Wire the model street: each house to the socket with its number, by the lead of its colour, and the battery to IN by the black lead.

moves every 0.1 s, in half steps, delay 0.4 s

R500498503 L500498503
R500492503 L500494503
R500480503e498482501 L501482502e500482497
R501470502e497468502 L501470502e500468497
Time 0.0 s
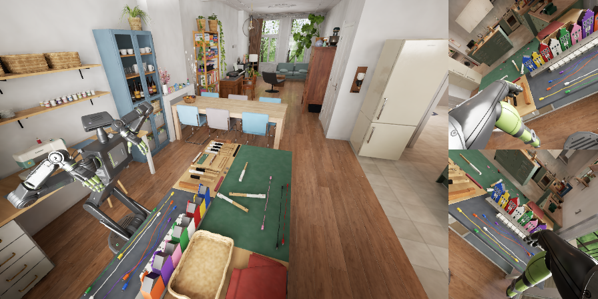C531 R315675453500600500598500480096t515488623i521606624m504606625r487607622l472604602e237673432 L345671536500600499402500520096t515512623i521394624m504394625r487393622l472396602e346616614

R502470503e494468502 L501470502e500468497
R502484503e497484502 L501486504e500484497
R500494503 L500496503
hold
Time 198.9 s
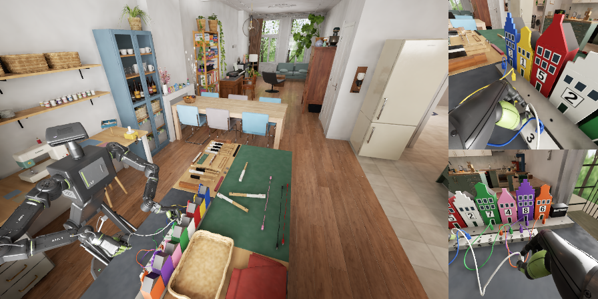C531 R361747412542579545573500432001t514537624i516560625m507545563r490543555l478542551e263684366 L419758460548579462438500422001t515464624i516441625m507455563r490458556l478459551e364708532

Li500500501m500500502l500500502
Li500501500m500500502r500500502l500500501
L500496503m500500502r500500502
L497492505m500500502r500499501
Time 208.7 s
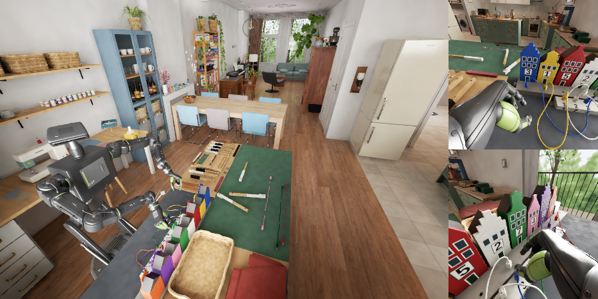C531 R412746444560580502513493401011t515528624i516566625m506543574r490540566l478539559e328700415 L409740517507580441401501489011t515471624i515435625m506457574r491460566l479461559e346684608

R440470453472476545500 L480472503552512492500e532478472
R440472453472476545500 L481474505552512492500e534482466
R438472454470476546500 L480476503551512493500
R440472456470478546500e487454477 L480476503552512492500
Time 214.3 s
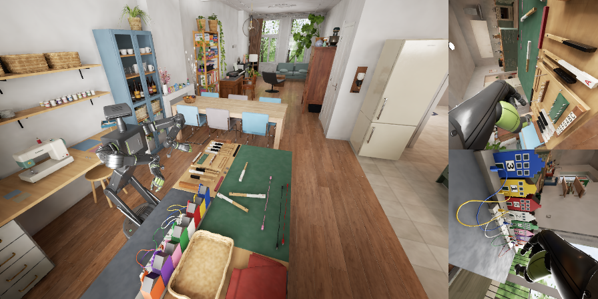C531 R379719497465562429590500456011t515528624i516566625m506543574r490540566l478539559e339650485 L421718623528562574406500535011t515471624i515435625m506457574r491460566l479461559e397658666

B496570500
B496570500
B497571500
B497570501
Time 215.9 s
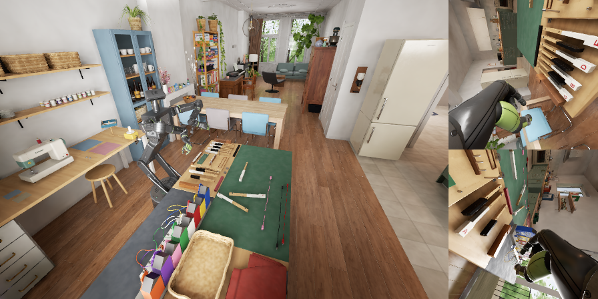C531 R411719613465562429590500456011t515528624i516566625m506543574r490540566l478539559e371650601 L452718739528562573406500535011t515471624i515435625m506457574r491460566l479461559e428658782

B497558501
B497556500
B497554500
B497552500
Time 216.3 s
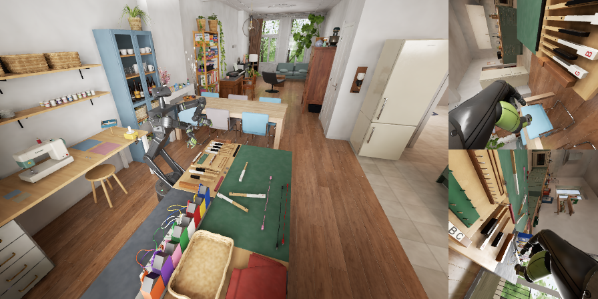C531 R418719640465561429590500456011t515528624i516566625m506543574r490540566l478539559e378650628 L460718766528562573406500535011t515471624i515435625m506457574r491460566l479461559e435658809

B497549500
B498547500
B498544500
B498542500
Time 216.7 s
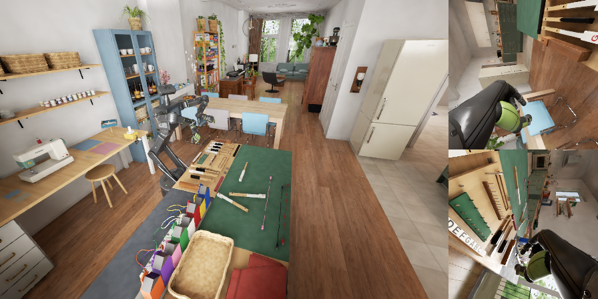C531 R425719664465561429590500456011t515528624i516566625m506543574r490540566l478539559e385650652 L466718790528562574406500535011t515471624i515435625m506457574r491460566l479461559e442658833

B498539500
B498536500
B498533500
B498530500
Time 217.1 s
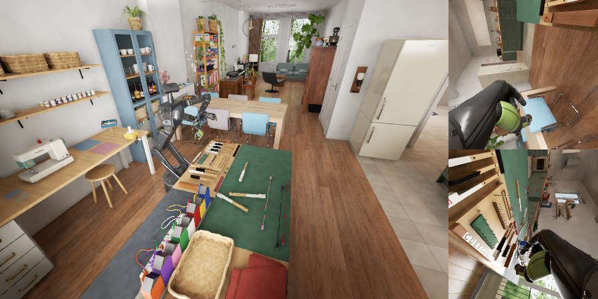C531 R430719684465561429590500456011t515528624i516566625m506543574r490540566l478539559e390650672 L471718810528562574406500535011t515471624i515435625m506457574r491460566l479461559e447658853

B498527500
B499524500
B499521500
B499518500
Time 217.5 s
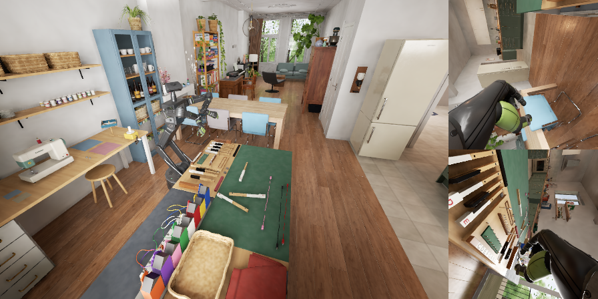C531 R434719699465561429590500456011t515528624i516566625m506543574r490540566l478539559e394650687 L476718825528562574406500535011t515471624i515435625m506457574r491460566l479461559e451658868

B499514500
R496498498 B500511500
B500508500
hold
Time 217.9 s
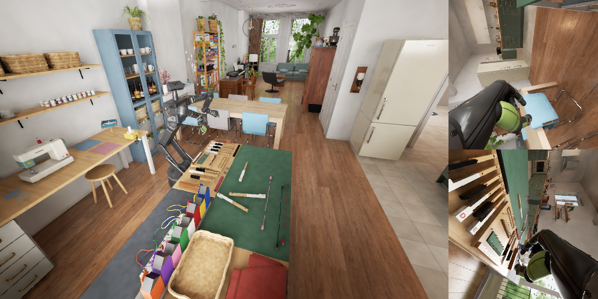C531 R437719710465561429590500456011t515528624i516566625m506543574r490540566l478539559e397650697 L478718836528562573406500535011t515471624i515435625m506457574r491460566l479461559e454658878

B500502499
B500504495
B500509489
B500514482
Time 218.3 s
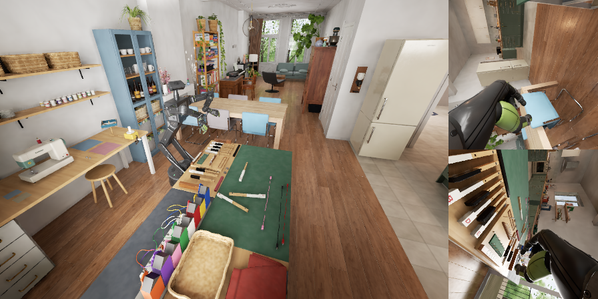C531 R438719715465561429590500456011t515528624i516566625m506543574r490540566l478539559e398650702 L480718841528562574406500535011t515471624i515435625m506457574r491460566l479461559e456658883

B500520475
B500526468
B501531462
B502535456
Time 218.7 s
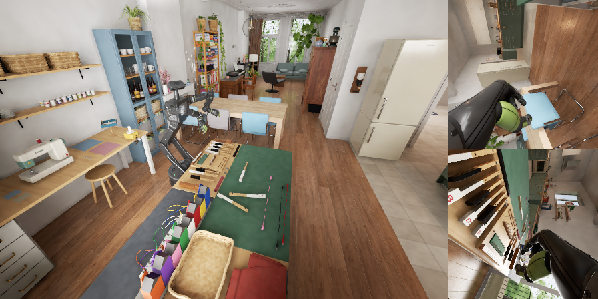C531 R437720714464562430589500455011t515528624i516566625m506543574r490540566l478539559e397650704 L480718840529562573407500537011t515471624i515435625m506457574r491460566l479461559e457658884

B502539450
B502543444
B503548439
B503552435
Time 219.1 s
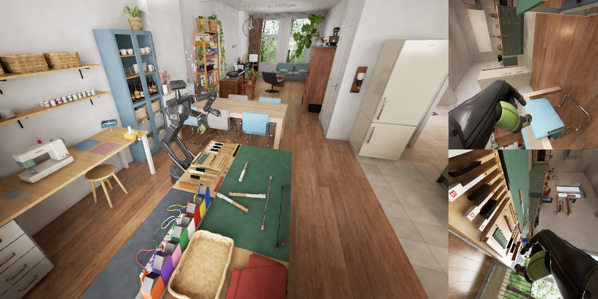C531 R431719717458562433585500447011t515528624i516566625m506543574r490540566l478539559e391650710 L486718838536562570411500545011t515471624i515435625m506457574r491460566l479461559e467658884

B503554431
B504557427
B505560424
B505562421
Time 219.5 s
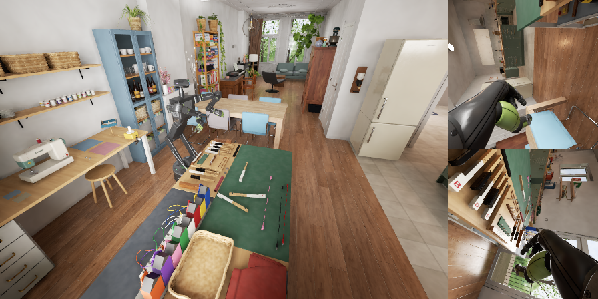C531 R421720723448562441575500433011t515528624i516566625m506543574r490540566l478539559e380650722 L495718833547562564419500559011t515471624i515435625m506457574r491460566l479461559e484658881

B505564419
B505565417
B505566416
B505567415
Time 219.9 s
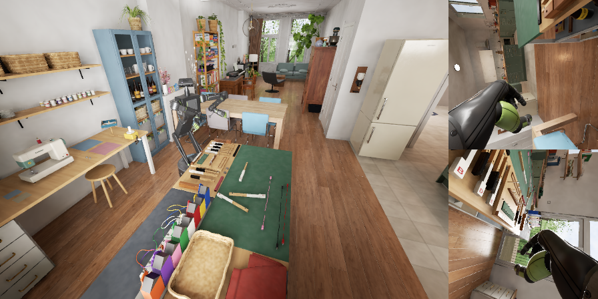C531 R410719733436562454558500419011t515528624i516566625m506543574r490540566l478539559e370650741 L507718825559562552434500575011t515471624i515435625m506457574r491460566l479461559e506658874

B505567415
B505566416
B505565417
B505564418
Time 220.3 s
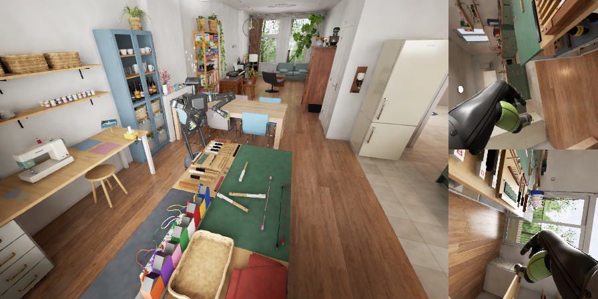C531 R401719747427562471536500407011t515528624i516566625m506543574r490540566l478539559e364650765 L517718812570562536455500589011t515471624i515435625m506457574r491460566l479461559e528658859

B505562420
B504560423
B504558427
B503555431
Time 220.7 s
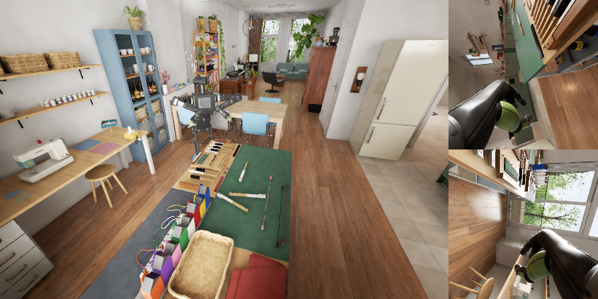C531 R395719763422562491512500401011t515528624i516566625m506543574r490540566l478539559e364650790 L524718797577562517479500598011t515471624i515435625m506457574r491460566l479461559e547658840

B503551435
B503547439
B503544444
B502540449
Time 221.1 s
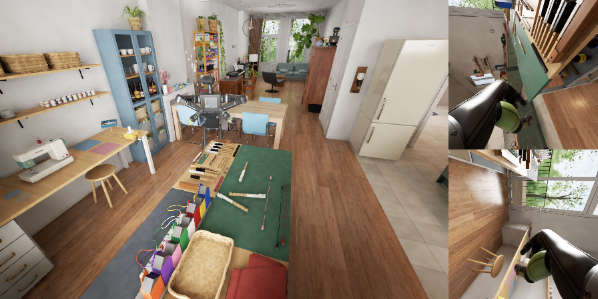C531 R393719779422562509488500401011t515528624i516566625m506543574r490540566l478539559e369650812 L526718781579562498502500600011t515471624i515435625m506457574r491460566l479461559e558658818

B501535455
B501530462
B501526468
B500521474
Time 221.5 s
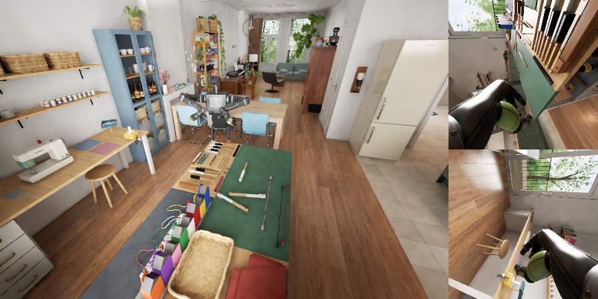C531 R395719791425562524470500405011t515528624i516566625m506543574r490540566l478539559e377650829 L526718769577562484521500598011t515471624i515435625m506457574r491460566l479461559e564658799

B500515481
B500509488
B500504494
B500503498
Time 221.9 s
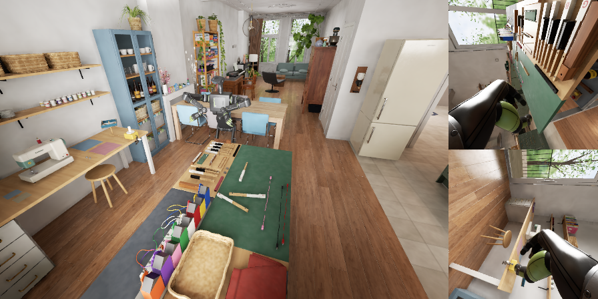C531 R397719799428561533459500409011t515528624i516566625m506543574r490540566l478539559e383650839 L524718761574562475532500595011t515471624i515435625m506457574r491460566l479461559e566658787

B500505500
B500509501
B500514501
B500519500
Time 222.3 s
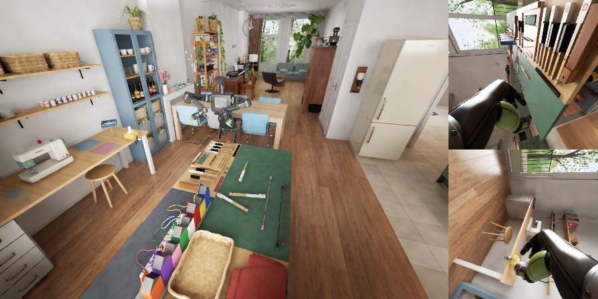C531 R398719802430561536455500411011t515528624i516566625m506543574r490540566l478539559e386650842 L523718759573562472536500593011t515471624i515435625m506457574r491460566l479461559e566658782

B500524500
B500528500
B500531501
B500535501
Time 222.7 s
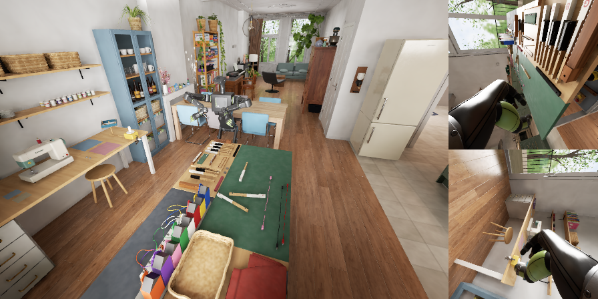C531 R400720801430562535455500411011t515528624i516566625m506543574r490540566l478539559e389650840 L526718758574562472536500593011t515471624i515435625m506457574r491460566l479461559e570658781

B500539501
B500542500
B500545501
B500549501
